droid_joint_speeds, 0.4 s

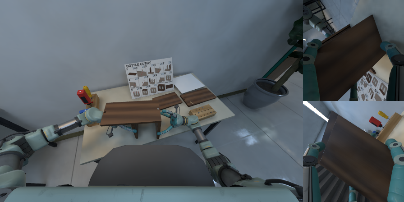R joints 17 15 -15 70 -89 107 -132, 428 -48 152, -7 96 28, -2 28 -96, 142, tips 0 -78 146, 76 40 144, -77 40 143. L joints 38 54 -66 100 -70 47 88, 423 121 106, 7 -89 -46, -4 46 -89, 142, tips 0 75 147, 74 -42 145, -70 -39 147. Torso joints 397. Base. Head 0 49. Camera 104 1 689, 66 0 -75, 0 -100 0

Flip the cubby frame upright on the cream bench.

[0.01, 0.00, -0.02, -0.04, 0.00, 0.01, -0.04, 0.23, 0.000, 0.041, 0.000, -0.051, -0.030, -0.010, 0.049, -0.030, -0.010, 0.01, 0.00, -0.01, 0.02, -0.01, -0.01, 0.03, 0.75, 0.000, -0.098, 0.002, -0.126, 0.073, 0.000, 0.124, 0.070, -0.014, 0.000, 0.000, 0.001, 0.001, 0.00, 0.00]
